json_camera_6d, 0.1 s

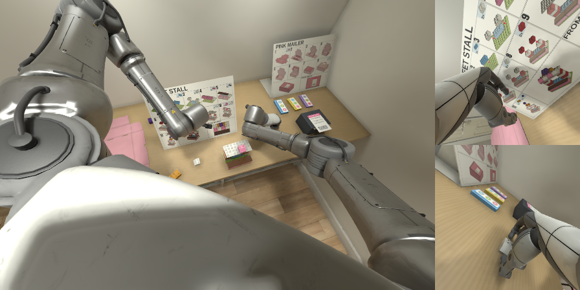R 303 -103 866, 19 42 89, 94 -33 -4, 27, tips 15 21 122, 17 80 123, 7 47 80, -11 43 72. L -207 -76 701, -54 55 64, 32 84 -45, 30, tips 13 -19 134, 16 -83 136, 7 -47 80, -11 -44 71. Base. Head 24 61. Camera 721, 0 -48 -88
{"right": {"position": [0.303, -0.103, 0.866], "rotation": [-0.278, -0.844, 0.459, 0.942, -0.333, -0.041], "gripper": 0.027, "thumb": [0.015, 0.021, 0.122], "index": [0.017, 0.080, 0.123], "middle": [0.007, 0.047, 0.080], "ring": [-0.011, 0.043, 0.072]}, "left": {"position": [-0.207, -0.076, 0.701], "rotation": [0.782, 0.035, 0.622, 0.317, 0.837, -0.446], "gripper": 0.030, "thumb": [0.013, -0.019, 0.134], "index": [0.016, -0.083, 0.136], "middle": [0.007, -0.047, 0.080], "ring": [-0.011, -0.044, 0.071]}, "base": [0.000, 0.000, 0.000], "head": [0.418, 1.066]}

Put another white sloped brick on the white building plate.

{"right": {"position": [0.303, -0.103, 0.868], "rotation": [-0.270, -0.844, 0.464, 0.943, -0.330, -0.052], "gripper": 0.026, "thumb": [0.015, 0.021, 0.122], "index": [0.017, 0.080, 0.123], "middle": [0.007, 0.047, 0.081], "ring": [-0.011, 0.043, 0.072]}, "left": {"position": [-0.207, -0.076, 0.701], "rotation": [0.782, 0.035, 0.623, 0.317, 0.837, -0.445], "gripper": 0.030, "thumb": [0.013, -0.019, 0.134], "index": [0.016, -0.082, 0.135], "middle": [0.007, -0.047, 0.079], "ring": [-0.011, -0.044, 0.071]}, "base": [0.000, 0.000, 0.000], "head": [0.417, 1.066]}
